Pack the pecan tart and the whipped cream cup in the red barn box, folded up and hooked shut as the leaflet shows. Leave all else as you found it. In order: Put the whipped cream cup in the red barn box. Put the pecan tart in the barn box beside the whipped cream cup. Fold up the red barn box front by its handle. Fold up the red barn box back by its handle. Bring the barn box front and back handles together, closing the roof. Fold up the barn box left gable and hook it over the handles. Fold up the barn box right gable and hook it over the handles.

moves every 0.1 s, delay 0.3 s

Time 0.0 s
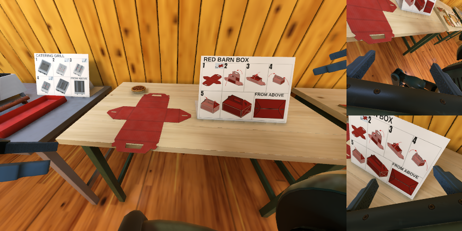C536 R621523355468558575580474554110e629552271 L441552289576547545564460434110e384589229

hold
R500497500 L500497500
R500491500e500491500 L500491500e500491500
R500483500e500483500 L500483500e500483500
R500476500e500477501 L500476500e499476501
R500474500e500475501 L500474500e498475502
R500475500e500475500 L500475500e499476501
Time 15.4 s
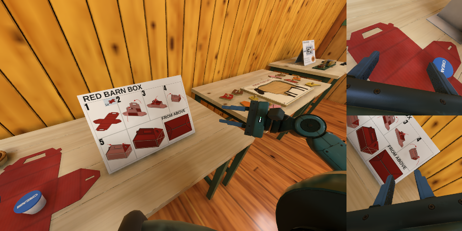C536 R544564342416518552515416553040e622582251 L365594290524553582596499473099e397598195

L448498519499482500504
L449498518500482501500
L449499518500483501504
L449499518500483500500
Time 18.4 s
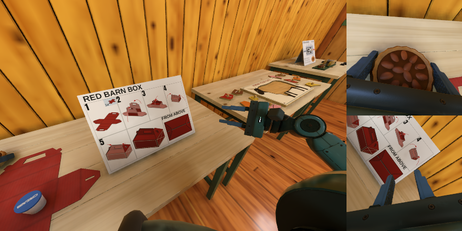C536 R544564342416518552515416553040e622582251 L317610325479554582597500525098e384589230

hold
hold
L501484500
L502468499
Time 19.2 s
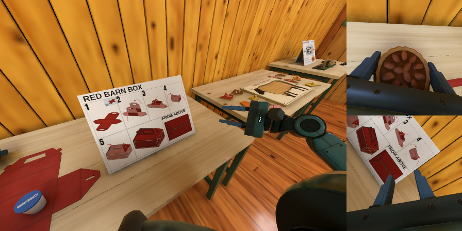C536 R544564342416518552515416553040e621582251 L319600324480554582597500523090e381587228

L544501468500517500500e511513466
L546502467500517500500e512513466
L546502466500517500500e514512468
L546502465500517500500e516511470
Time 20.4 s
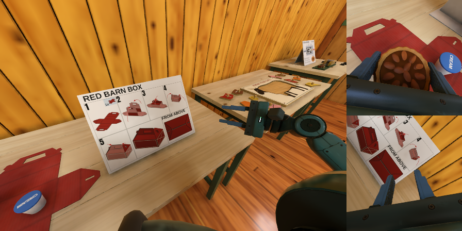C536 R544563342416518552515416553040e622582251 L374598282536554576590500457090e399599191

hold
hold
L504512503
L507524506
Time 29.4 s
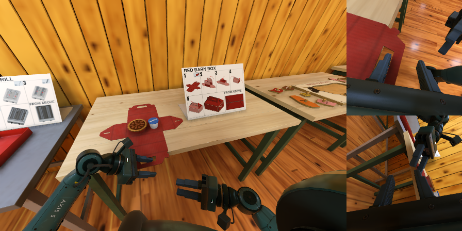C536 R504612300403512522494403523040e596602224 L482611315574561528535500406051e409608239

L508500471
L507500474
L505500481
L503497489e502502494
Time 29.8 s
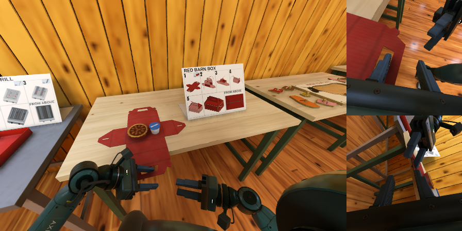C536 R504612300403512522493403523040e596602224 L485611304574561528535501406051e407610230

L498481500e502499510
L492467511499500500504
L478473525500498500500
L467488535500496499504
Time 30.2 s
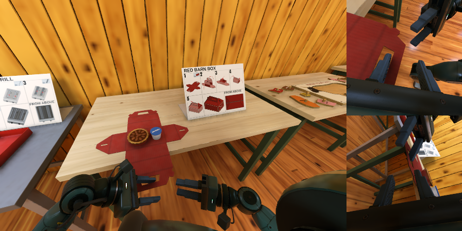C536 R504612300403512522494403523040e597602224 L487610297574561528535500406051e407610228

L460496539500495499500
L459497540501495499505
L459497540501494499500e493492511
L459498540501494499504
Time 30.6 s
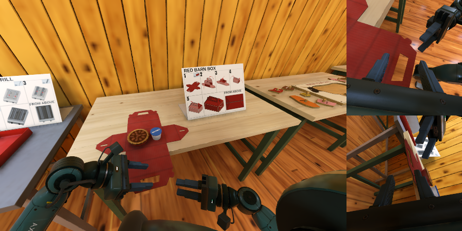C536 R504612300403512522493403523040e596602224 L476601308573561530539500408058e403606237

L459498539501495499500
L459497540501495499504
L459497540501494499500
L460498539501494499504
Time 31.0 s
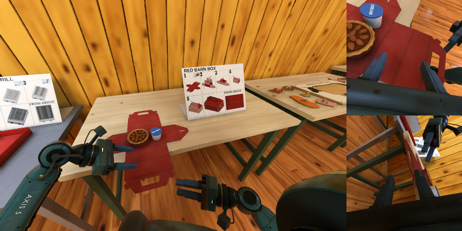C536 R504612300403512522493403523040e596602224 L457600327572559537546500411067e400601242

L463501536501495499500e501490520
L471505531501495500500
L488514521500497500500
L502521512
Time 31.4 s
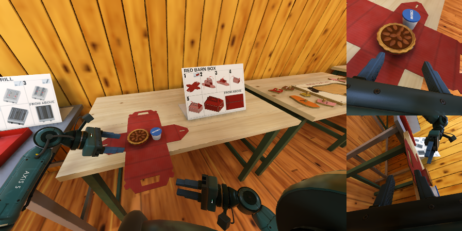C536 R504612300403512522493403523040e596602224 L439599344570557543552500415075e398596251

L505517505
hold
hold
hold
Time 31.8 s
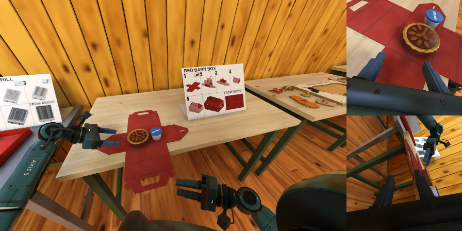C536 R504612300403512522493403523040e596602224 L437606350569557544554499416075e401597254

R485499505500501500492 L501505500
R470498509500501500485 L501511500
R466498510500501500500 L501514499
R470498508500501499490 L500512499
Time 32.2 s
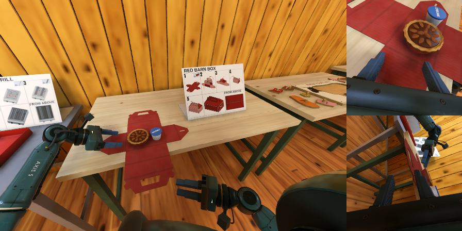C536 R501612301403512523494403523037e595603225 L437607350569557545555500416075e401597253

R473499507 L500510499
R476500507
R485500504
hold
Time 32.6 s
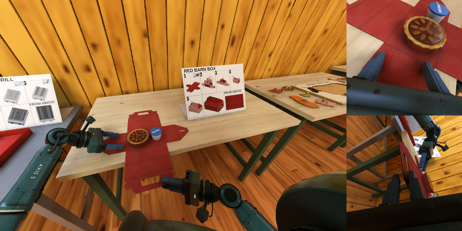C536 R488611304404512524493403523018e588610233 L438609350569556545555500416075e401598253

R500501501
R500501501500500500482
hold
hold
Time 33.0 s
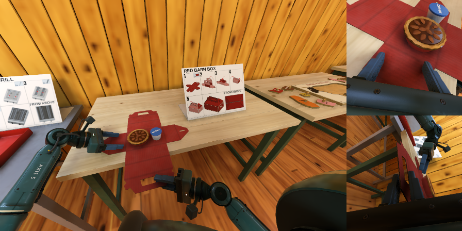C536 R484611305404512524493403523018e585612235 L438609350570556545555500416075e401598253

hold
hold
hold
R500501499
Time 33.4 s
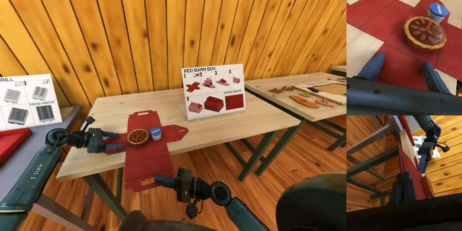C536 R484611306404512524494403522002e585612235 L438609350570556545555500416075e401598253

R500497500
R500492500
R500489500
R500489501
R500493501
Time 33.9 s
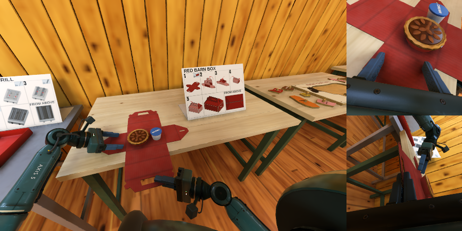C536 R484609306404512524494403523002e585612235 L438609350570555545555500416075e401598253

R500495501498500500500
R499489502492499498500
R499481504486499496500
R498478506482500496500
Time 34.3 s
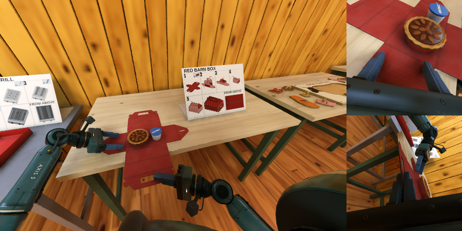C536 R484606306404513524493403524002e584612236 L438609350570555545555500416075e401598253

R498477508481500496500
R497477509482500496500
R496478510482500496500
R496478512481499495500
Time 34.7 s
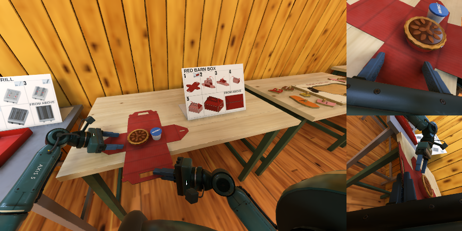C536 R484597308405524520487412546002e579616244 L438609350570555545555500416075e401598253

R495479513481499495500
R495481514481499496500e477498546
R494482515481500496500
R494483517482500496500
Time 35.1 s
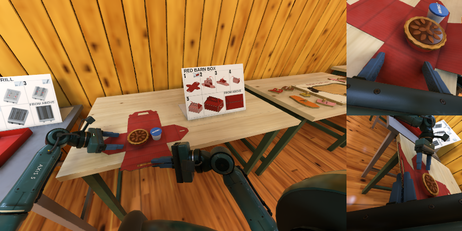C536 R483588312407536512481429568002e571617263 L438609350570556545555500416075e401598253

R493484517482499496500
R493486518482499496500
R492487519481500496500
R492489520481500496500
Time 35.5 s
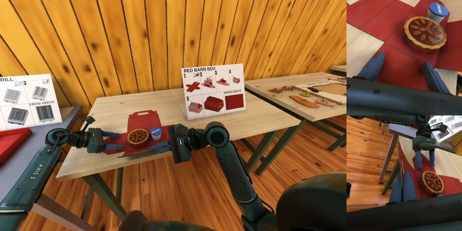C536 R481582318410543503477448582002e562614282 L438609350570556545555500416075e401598253

R492491521482499496500
R491492523481499496500
R490493524481500496500e490480526
R490495526482500496500e496478526
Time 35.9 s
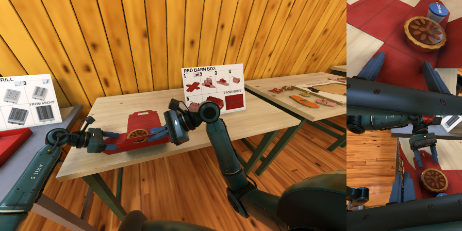C536 R479575327414550488474477594002e555606296 L438609350570556545555500416075e401598253

R489498529482500496500e493477524
R489501530484500497500
R488504530488500498500
R489509528498500500500
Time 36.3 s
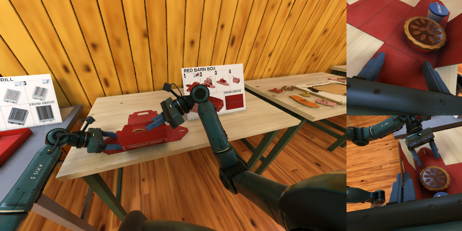C536 R476572338417550475474505596002e551596307 L437609350570556545555500416075e401598253

R489515525507500502500
R490522521511500503500
R491527517510500503500 L499508500
R493525509506500502500 L499500500
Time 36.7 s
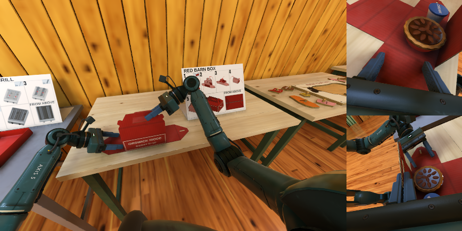C536 R473572349418550471474512596002e548589313 L437609350570556545555500416075e401598253

R495514503 L498488500498500501500
R499504500500500503500 L492474499496496496500
R504501501499500505500 L487466500493492491505e495493503
R507500503499500507500 L489473508491489488500
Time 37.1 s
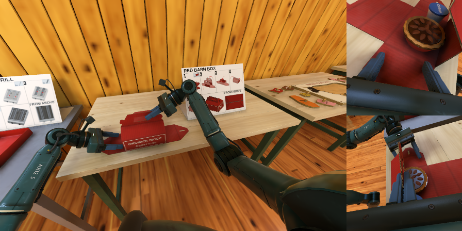C536 R471578354417550477474500597002e548590312 L437607350569557544555499416075e400597253

R507500503498500508500 L496484518491489488509
R507501503498500508500 L500491525491489488500
R507501502499500507500 L501494527491489487506
R505502501 L502495527491489487500
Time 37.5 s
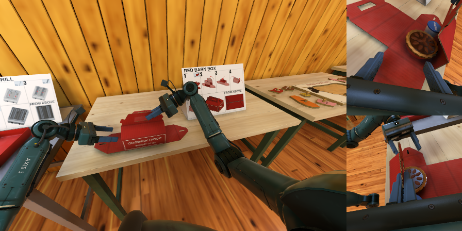C536 R473577355414545477474500597002e550592311 L433597352571552548563483425085e400594257

L501495527491488488506
R501504501500500501500 L501495527491488488500
L501495528491489488506
L501495528491489488500
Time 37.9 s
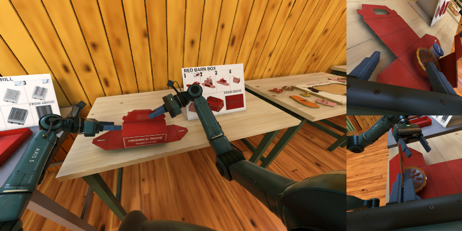C536 R475576356411538476474500596002e550593310 L434594363572546552569461439096e404591264

L501495528491488488506
R500504500 L501495527491488488500
L501495525492489489500
L501497516495493493500
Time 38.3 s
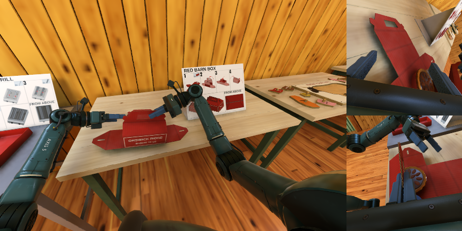C536 R475576356411538476474500596002e550593310 L435592376570540559568439460110e409587272

L500499506
hold
hold
L502518501
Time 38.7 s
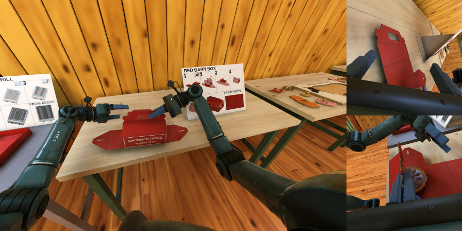C536 R475576356411538476474500596002e550593310 L435590383568537563565429472110e411584276

L505532503
L515526509e516503506
L524508515e519496513
L529501517
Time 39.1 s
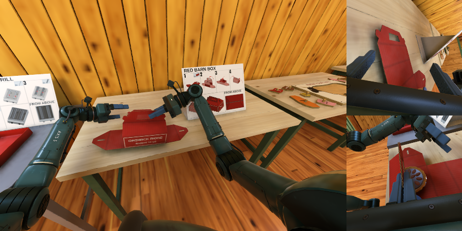C536 R475576356411538476474500596002e550593310 L436595384568537563565429472110e413586276

L528501517
R497505500501500498500 L518501511
R493507498502500495500
R490508497502500493500
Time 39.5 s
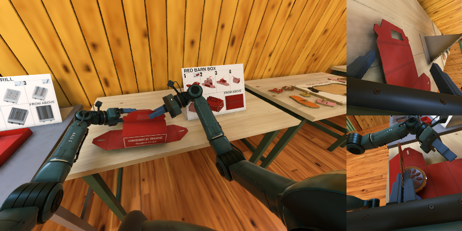C536 R475576356411538476474500597002e550593310 L447599390568537563565429472110e420583282

R491507497503499493500
R496504492505499496500
R501501485509499500500
R507498480512499503500
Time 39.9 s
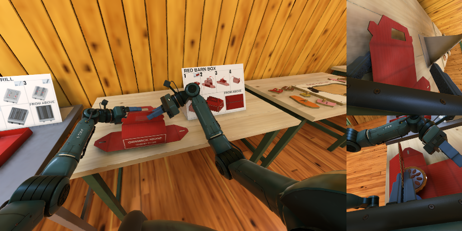C536 R473578355414547477475500597002e549591311 L448599391568538563565429472110e421582282

R510496477515499503500
R512495476516500504500
R511495476515500504531
R508498483510500502500
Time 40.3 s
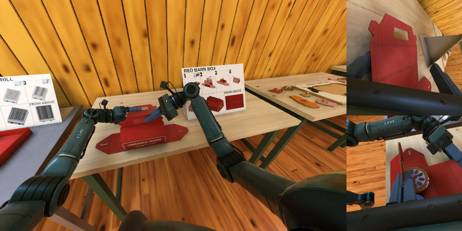C536 R474576347414549486475484595002e553597307 L448599391568538563565429472110e421582282

R504500490504499501540
R502501493500499500540
R505501495499500500540
R520499498497501498540
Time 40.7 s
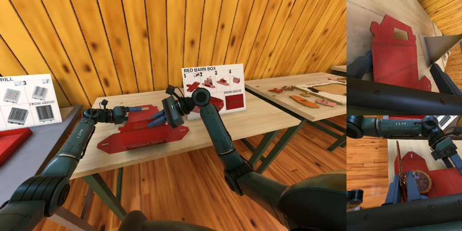C536 R477574339412547493476469592025e558601302 L448599391568538563565429472110e421582282

R537496503495501497540
R547494506493501496534
R548496507492501496529e537487505
R539504511492501496500e533488504
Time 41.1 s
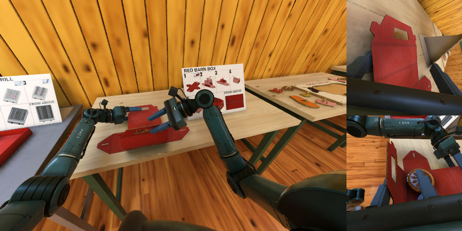C536 R483574338413549492476472593056e563601301 L448599391568538563565429472110e421582282

R526514517493501496500e519492502
R509526524494500496500
R497536528494500497500
R491541530494501497500
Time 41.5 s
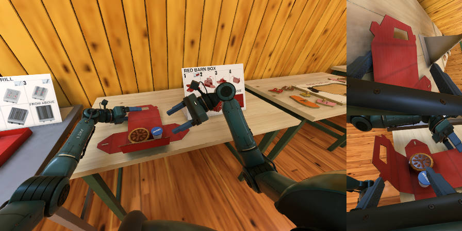C536 R501574342416553488476484596090e575597303 L448599391567538563565430472110e421582282

R490542530495501497500
R489542531495501496500
R490538528495501497500
R494524518497501498500
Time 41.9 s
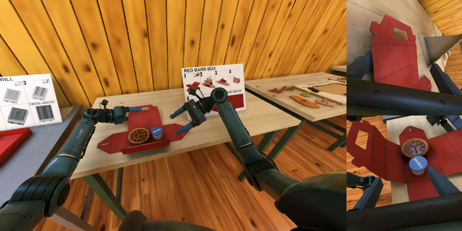C536 R500589354418555483476494597090e571596305 L448599391568538563565429472110e421582282

R498510507
hold
hold
R486505498
